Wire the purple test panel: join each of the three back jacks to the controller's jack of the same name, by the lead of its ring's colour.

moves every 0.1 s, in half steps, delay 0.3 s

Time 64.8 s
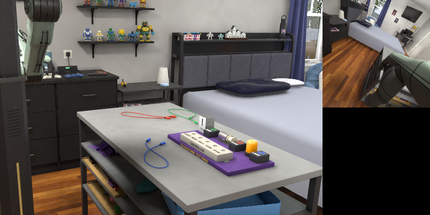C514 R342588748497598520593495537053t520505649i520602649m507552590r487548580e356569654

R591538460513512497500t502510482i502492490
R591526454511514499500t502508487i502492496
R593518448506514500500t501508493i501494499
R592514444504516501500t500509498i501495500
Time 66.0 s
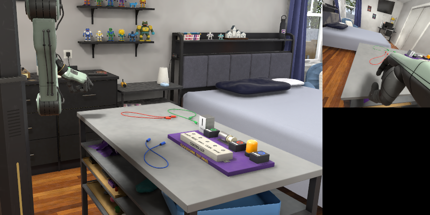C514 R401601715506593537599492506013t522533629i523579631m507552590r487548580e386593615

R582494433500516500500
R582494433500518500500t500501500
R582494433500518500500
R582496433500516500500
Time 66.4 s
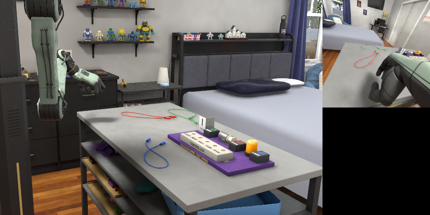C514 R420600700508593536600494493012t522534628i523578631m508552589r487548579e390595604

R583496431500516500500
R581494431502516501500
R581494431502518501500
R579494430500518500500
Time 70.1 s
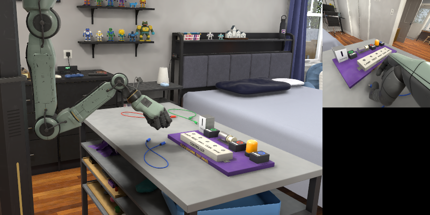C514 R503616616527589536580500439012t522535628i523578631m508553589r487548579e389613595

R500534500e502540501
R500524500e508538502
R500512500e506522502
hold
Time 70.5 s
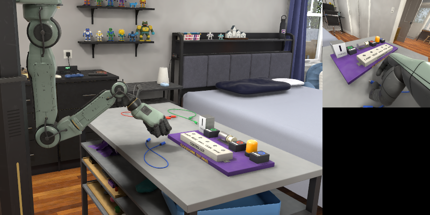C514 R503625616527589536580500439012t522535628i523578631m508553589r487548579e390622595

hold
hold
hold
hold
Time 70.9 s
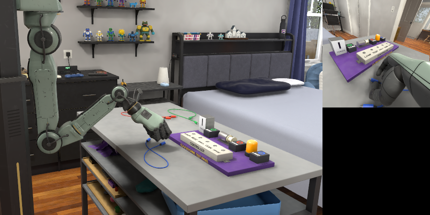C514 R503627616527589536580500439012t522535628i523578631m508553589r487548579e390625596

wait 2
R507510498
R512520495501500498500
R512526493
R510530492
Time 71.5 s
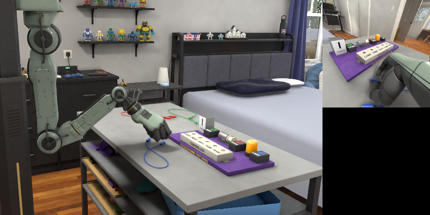C514 R504628616527589536580500439012t522535628i523578631m508553589r487548579e390625596

R507526496
R502520499t500501500i500498500
R500514500t500504500i501495500
R498510499
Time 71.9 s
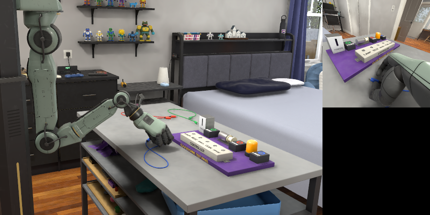C514 R506634614528589536580500439012t522535628i523578631m508553589r487548579e388625595

R500506500t500503500i501495500
R500508500i500495500
Rt499502501i500495500
Rt499502501i500495500
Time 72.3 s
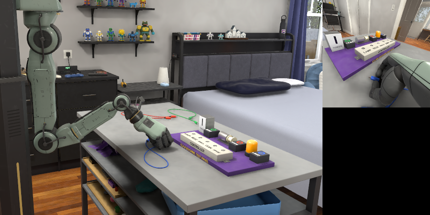C514 R506636614528589537580500439006t523538628i524573631m508553590r487548579e387625595

Rt499503500i500495500
Rt499504500i501495500
R500502500t499501500i500498499
R500496500t500507497i501494496m500500497r500501498
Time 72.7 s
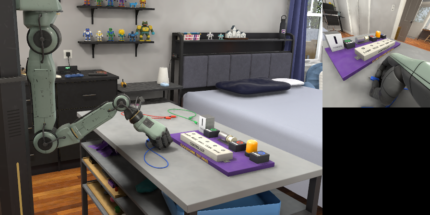C514 R506636614528589537580500439001t523540628i524567631m508553590r487548579e387625595

R499490502t501512494i503489492m500500496r500500496
R499482502t501509496i502491495m500500496
R500480500t501504498i500495498m500500496r500500497
R501484498m500500496r500500497
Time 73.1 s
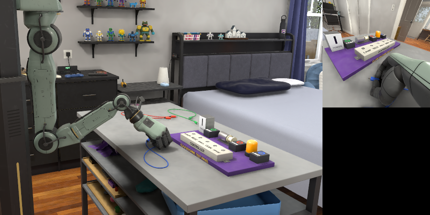C514 R506635614528589536579500439000t523541628i525566630m508553588r487549578e388625595

R500490500m500500496r500500497
Rt501507497i501494497m501500496r500501497
Rm501500496r500501497
hold
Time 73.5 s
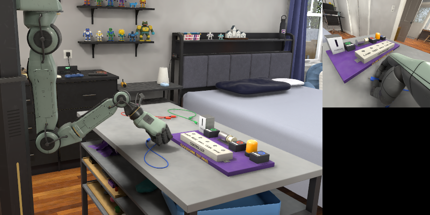C514 R506631614528589536579500439000t523541628i525566630m508553582r487548574e389625595

R502498499500498500500m500501497r500501497
R505486497498498501500
R512470493494498500500
R532452482483492502500r500502499
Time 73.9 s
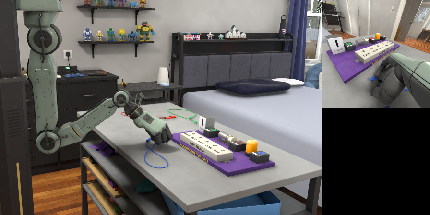C514 R506631614528589536580500440000t523541628i526566630m509553578r487549570e390625595

R554438469472486505500
R566440464467484506500
R568448462467484506500t501508497i500493497
R568454462465484505500t502509496i501492496
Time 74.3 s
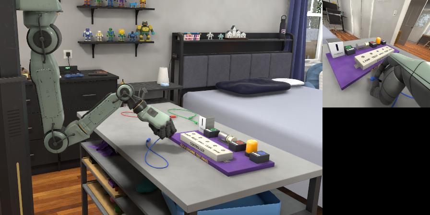C514 R511623611525592529582495444000t523541628i526566630m508554576r487552568e397624597

R568458462466484503500t502511495i502491495
R570464463466484503500t502512494i502489494
R572468463466484503500t502513494i502488493
R572472463466484503500t502515493i503487492
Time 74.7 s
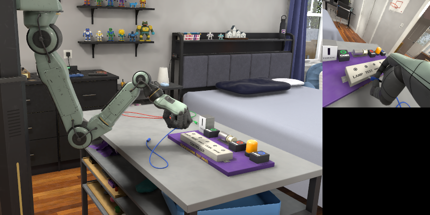C514 R527611600518598505590485459000t523541628i525566631m508554576r487552568e426619599

R572474463466484503500
R573476466466484503500
R573478466466484503500
R573480466466484503500
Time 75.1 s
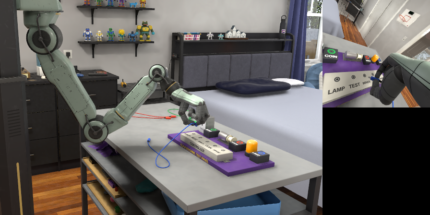C514 R543605591515597481595481475000t523542628i525566631m508554576r487552568e441611600

R573482466466484503500
R573486466467484501500
R573490466467484501500
R571494467466482503500
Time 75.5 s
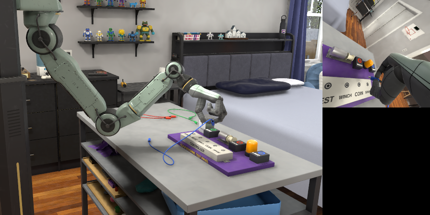C514 R560600582514590459598481492000t523542628i525566631m508554576r487552568e453604600

R572498470466482503500
R572504472467482501500
R571510476467482501500
R570520479467482501500
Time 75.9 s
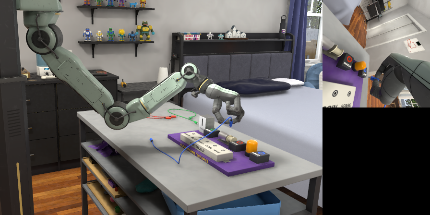C514 R576597573517577439599485509000t523542628i525566631m508554576r487552568e461596599

R569528481467482501500
R566542485468482504500
R559552489470484502500
R541550494479488501500
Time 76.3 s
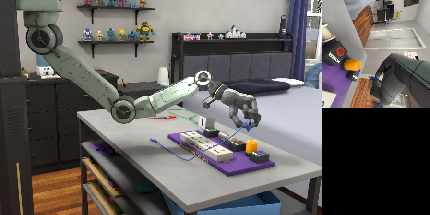C514 R590599568523563425597492522000t523542628i525566631m508554576r487552568e466591598

R521542499488492499500
R508528502
R501520502t501512494i502488493
R502510501500498500500t501508496i502492496m500500499r500500499
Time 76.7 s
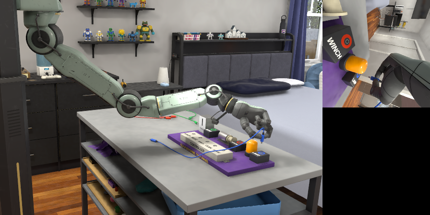C514 R601608565528548417595500532000t523542628i525566631m508554576r487552568e471585598

R500508500t501506497i501494497
hold
hold
hold
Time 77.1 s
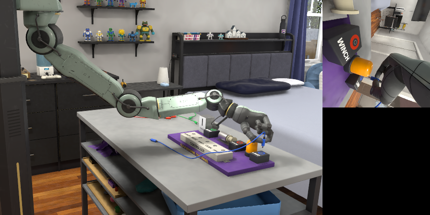C514 R602612565530546417594500533000t523542628i525566631m508554575r487552567e472585598

hold
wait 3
R498506499497500497500
R496514499495500495500
R496516499495500495500
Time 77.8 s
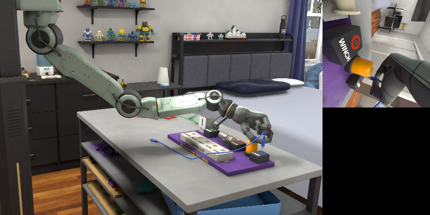C514 R602612565530547417594500533000t523541628i525566631m508554575r487552567e471585598

R496510499495500497500
R498508499
R500508500
R500508500
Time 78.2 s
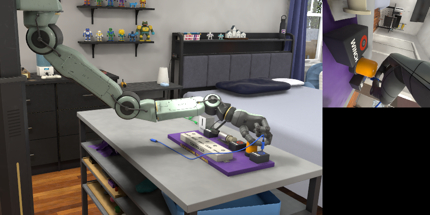C514 R602614565531543415594498533000t523541628i525566631m508554575r487552567e470587598

R498510499
R498508499
R499508502
R500508500499500502500t501507497r500500501
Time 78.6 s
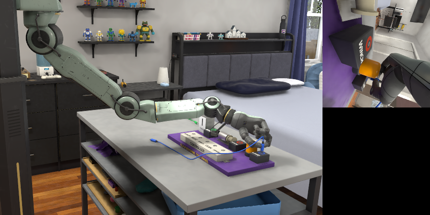C514 R601616565531542415594498534000t523541628i525566631m508554575r487552567e470588598

R500506500t501509496i501492495
Rt502510496i502490495
Rt502512495i502489494
Rt503514493i503487492
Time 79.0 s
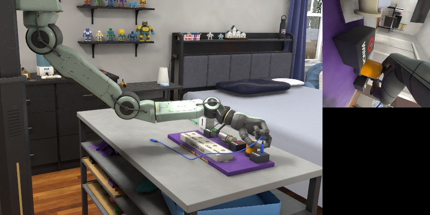C514 R601617565531542415594498534000t523541628i525566631m508554575r487552567e470587599

Ri503486492
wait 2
R499508498t503520489i504482488m500500501
R497512497t503521488i504481487
R497514497t504522488i505479487
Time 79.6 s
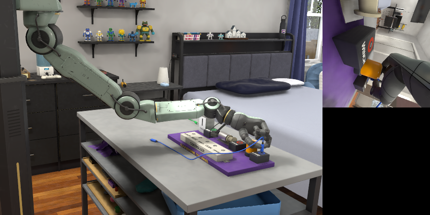C514 R601617565531542415594499534000t523542628i525566631m508554575r487552568e470587599

R499516498
R499518498
R499520498
R499522498
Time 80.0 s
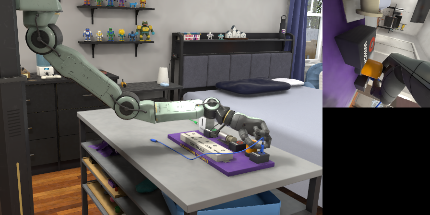C514 R601617565531542415594498534000t523542628i525566631m508554576r487552568e470588598

R499524498
hold
hold
hold
